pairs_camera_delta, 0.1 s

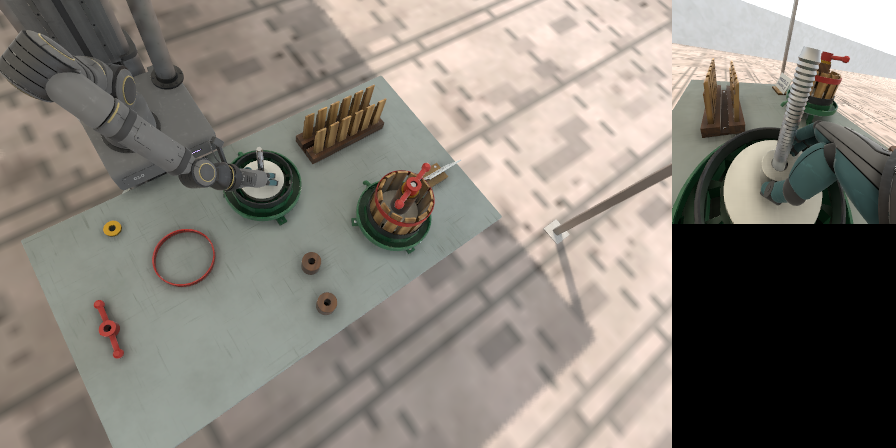R -200 -129 1017, -2 -15 99, 97 22 5, 36, tips 12 14 104, 20 62 106, 5 63 105. Base. Camera 1775, 13 -38 -92

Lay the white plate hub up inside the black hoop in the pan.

position x=+1 y=+0 z=-1 grip=+3 thumb thumb_x=+0 thumb_y=-1 thumb_z=+0 index index_x=+0 index_y=+3 index_z=+0 middle middle_x=+0 middle_y=+2 middle_z=+0 | base forward=+0 left=+0 turn_left=+0.0
